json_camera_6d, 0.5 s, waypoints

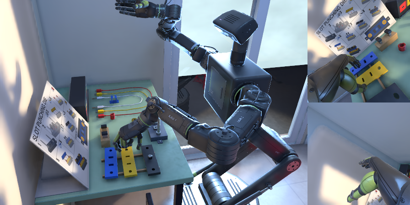R -116 -419 1162, -72 20 -66, -68 -40 62, 96, tips 15 -12 123, 21 106 124, 4 106 125, -13 107 122, -28 104 102. L -100 181 1100, -5 88 48, 99 -2 14, 59, tips 15 -9 124, 24 -84 126, 6 -84 125, -10 -40 66, -21 -39 60. Camera 815, 0 -85 -52
{"right": {"position": [-0.116, -0.419, 1.162], "rotation": [0.141, -0.893, -0.427, -0.678, -0.401, 0.616], "gripper": 0.096, "thumb": [0.015, -0.012, 0.123], "index": [0.021, 0.106, 0.124], "middle": [0.004, 0.106, 0.125], "ring": [-0.013, 0.107, 0.122], "little": [-0.028, 0.104, 0.102]}, "left": {"position": [-0.100, 0.181, 1.100], "rotation": [-0.129, -0.483, 0.866, 0.990, -0.017, 0.138], "gripper": 0.059, "thumb": [0.015, -0.009, 0.124], "index": [0.024, -0.084, 0.126], "middle": [0.006, -0.084, 0.125], "ring": [-0.010, -0.040, 0.066], "little": [-0.021, -0.039, 0.060]}}

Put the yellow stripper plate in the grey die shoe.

{"right": {"position": [-0.116, -0.419, 1.162], "rotation": [0.141, -0.893, -0.427, -0.680, -0.401, 0.613], "gripper": 0.096, "thumb": [0.015, -0.012, 0.123], "index": [0.021, 0.106, 0.124], "middle": [0.004, 0.106, 0.125], "ring": [-0.013, 0.107, 0.122], "little": [-0.028, 0.104, 0.102]}, "left": {"position": [-0.103, 0.233, 1.126], "rotation": [-0.198, -0.470, 0.860, 0.979, -0.054, 0.196], "gripper": 0.060, "thumb": [0.015, -0.009, 0.124], "index": [0.024, -0.084, 0.126], "middle": [0.006, -0.085, 0.125], "ring": [-0.010, -0.040, 0.065], "little": [-0.021, -0.039, 0.059]}}
